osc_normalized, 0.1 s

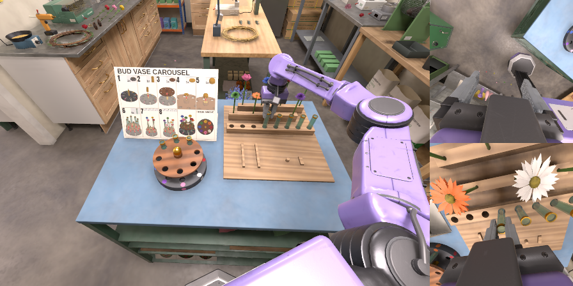R 594 -470 112, 0 1 -100, -41 -91 -1, 19. L 375 452 443, 0 0 -100, 0 -100 0, 94. Base. Head -23 50. Camera 122 -30 636, 60 -25 -76, -38 -92 0

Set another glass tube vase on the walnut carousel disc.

[-0.009, 0.033, 0.137, 0.000, 0.000, 0.000, 0.70, 0.000, 0.000, 0.000, 0.000, 0.000, 0.000, -1.00, 0.000, 0.000, 0.000, 0.000, 0.000]
